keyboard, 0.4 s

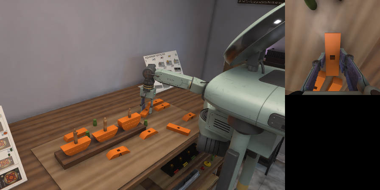R 61 617 1150, 0 100 0, -92 0 40, 37. Base. Camera 654, 2 41 91, 100 -6 0

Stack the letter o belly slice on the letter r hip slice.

> a28 r77 s41 e3 x9
